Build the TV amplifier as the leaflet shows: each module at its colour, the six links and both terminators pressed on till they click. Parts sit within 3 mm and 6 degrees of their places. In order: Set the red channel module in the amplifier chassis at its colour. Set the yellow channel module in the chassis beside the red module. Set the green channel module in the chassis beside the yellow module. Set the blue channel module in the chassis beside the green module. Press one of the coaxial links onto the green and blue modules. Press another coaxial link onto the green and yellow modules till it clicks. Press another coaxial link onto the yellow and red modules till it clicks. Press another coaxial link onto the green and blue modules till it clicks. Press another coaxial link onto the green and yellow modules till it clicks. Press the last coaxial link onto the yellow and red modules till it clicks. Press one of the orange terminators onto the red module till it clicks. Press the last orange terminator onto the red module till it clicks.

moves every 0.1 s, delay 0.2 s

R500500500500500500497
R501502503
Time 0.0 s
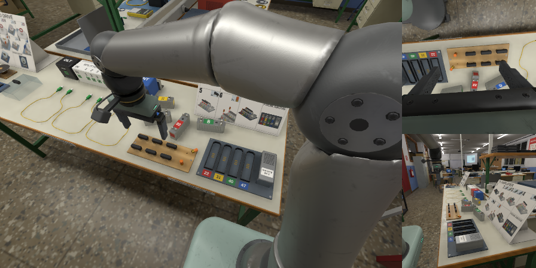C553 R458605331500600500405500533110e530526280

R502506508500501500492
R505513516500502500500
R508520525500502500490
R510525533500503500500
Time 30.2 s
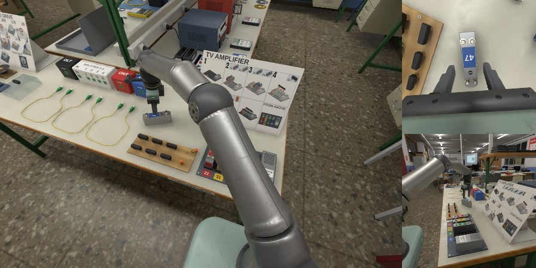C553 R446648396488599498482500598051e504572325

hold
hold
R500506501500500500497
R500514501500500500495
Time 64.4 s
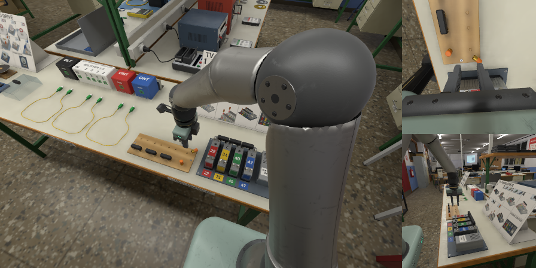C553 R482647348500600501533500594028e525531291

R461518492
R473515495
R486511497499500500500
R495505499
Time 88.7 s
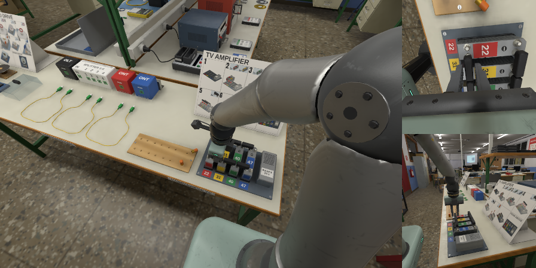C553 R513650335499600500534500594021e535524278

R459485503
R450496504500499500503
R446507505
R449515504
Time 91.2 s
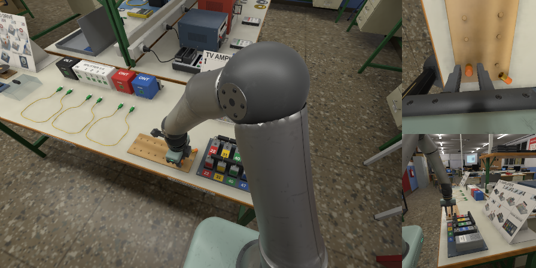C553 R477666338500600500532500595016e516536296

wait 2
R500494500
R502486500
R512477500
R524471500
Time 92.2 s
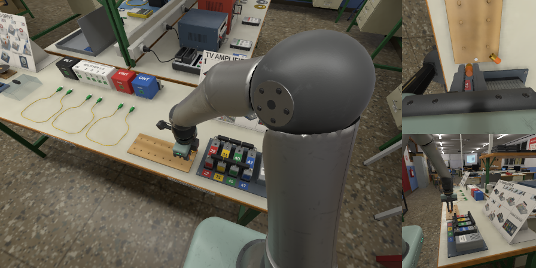C553 R487653338499600501532500595013e525529287

R526488501
R516497500
R507501500
R502500500500501500500
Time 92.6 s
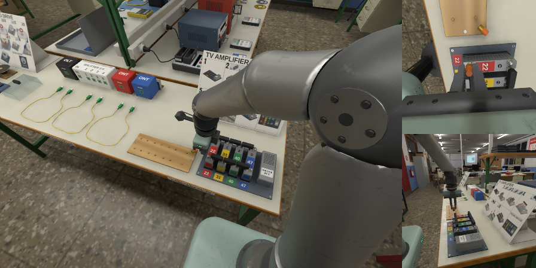C553 R502643338499600500532500595013e533524278

hold
hold
R500505501
R500509501
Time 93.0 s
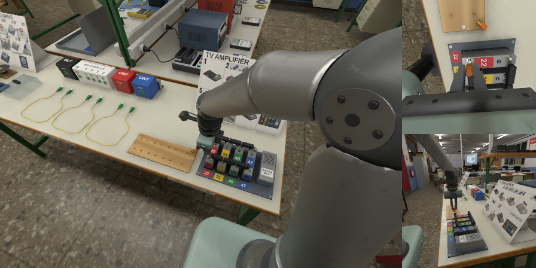C553 R504643338500600500533500595013e533524277

R501512500
R500513500
R500512500
R500510500
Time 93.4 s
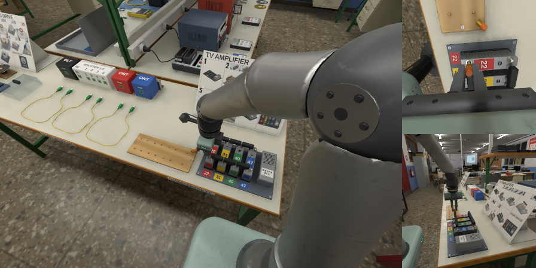C553 R504648339500600500533500595013e532525281

R500509499
R500508500
R500508500
R500511500
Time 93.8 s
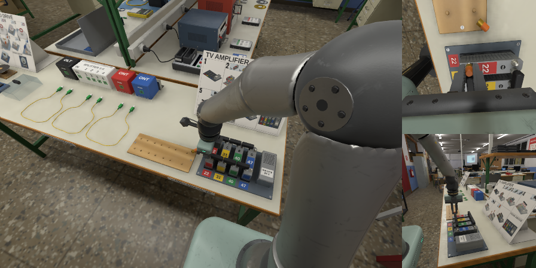C553 R504652338500600500533500595013e532526283

R500512500
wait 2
R500507500
R500504500
R500502500
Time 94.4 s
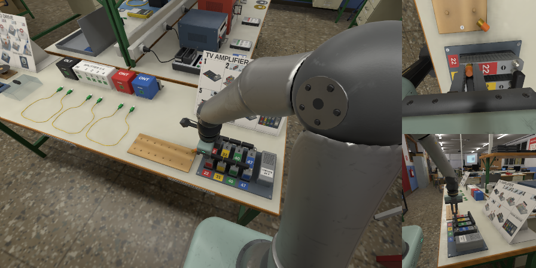C553 R504652339500600500533500595013e531527284

R500500500500500500510
R500500500500500500508
hold
hold
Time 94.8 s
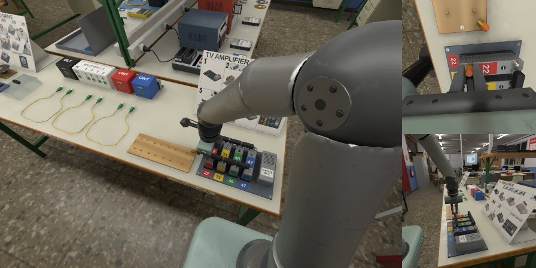C553 R504652338500600500533500595023e532526283

hold
hold
R500493500
R500486500500498500500
R499478501499490502500
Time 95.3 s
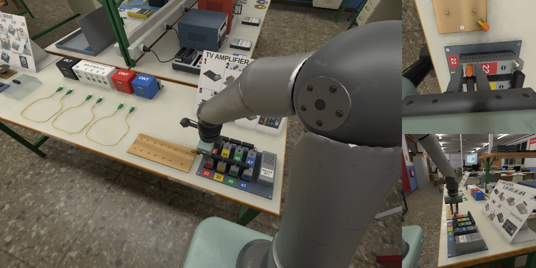C553 R504652338500600500533500595021e532526283

R497475503499480503500
R497481505499471504500
R496490505499465505500
R496497505500463505500
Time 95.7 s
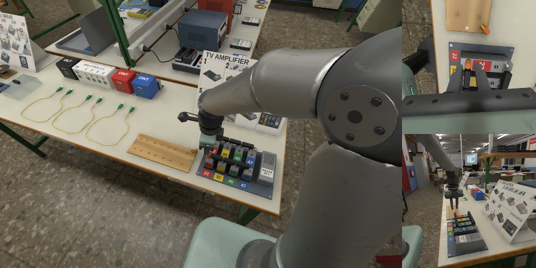C553 R503642339496600499511501599021e534524278

R496499504501463506503
R496501505501463506500
R496503506502463506500
R496504505503463507500
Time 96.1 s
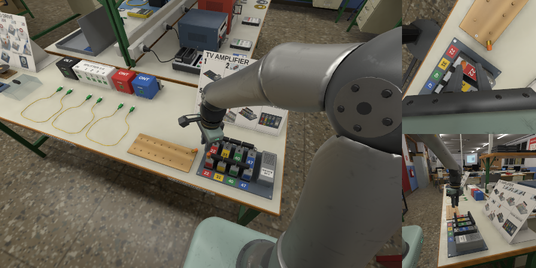C553 R502640341489599495457500590024e537525280

R496504504503463507500
R496505505504463507500e513506515
R496506505504464508500
R497506505505464509500
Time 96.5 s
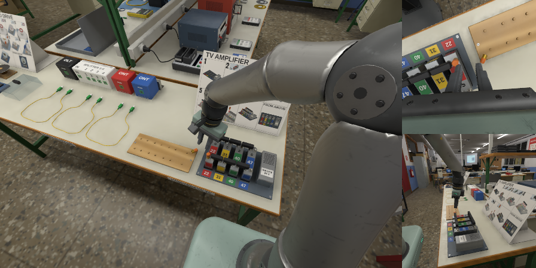C553 R500642344483598491415490552024e540526285

R496506505506464509500
R496506505507464509500
R496507505507464509503
R496507505508465509500
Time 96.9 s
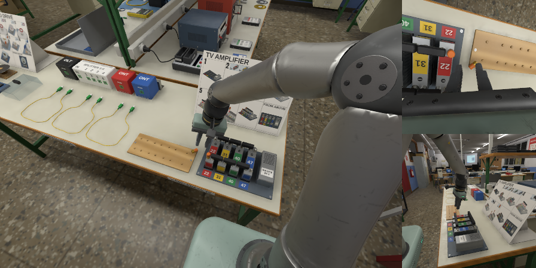C553 R498645346475596487404473492024e549531294

R496507505509465510500
R496507504509465510500
R496507505509465510500
R496507505510466511500
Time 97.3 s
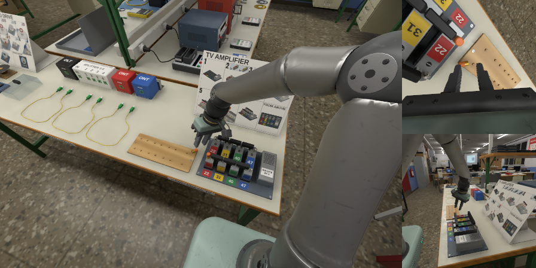C553 R496648348469594485423465446027e554535299

R496507505511466511500
R496508505512466511500
R496508505512467512500
R497508505513467513500
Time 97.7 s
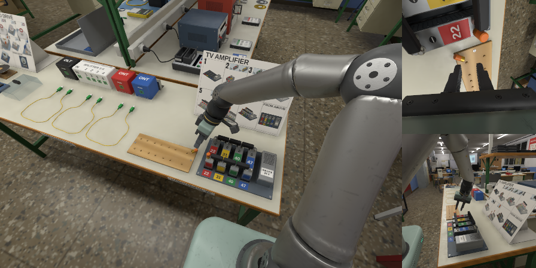C553 R494651350463591481468468411027e564542307

R496508505513468512500e527529516
R496509504513470511500e524529515
R497509504512474511503e519526513
R498508503509481508500e513520509
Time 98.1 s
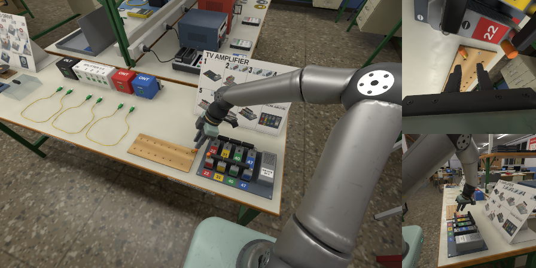C553 R493654352456587478520486403027e575553314

R498507502505489505500
R499504500502495502500
hold
hold
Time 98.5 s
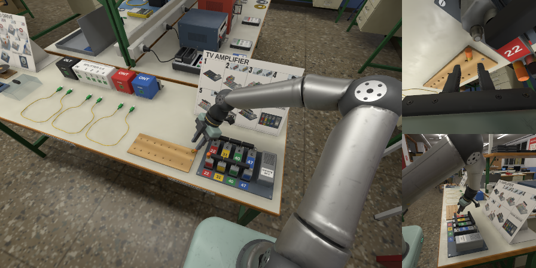C553 R492658354453585476545500410030e581563318

hold
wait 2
R499504499500500500497
R498510498500499500496
R497517498500498500500
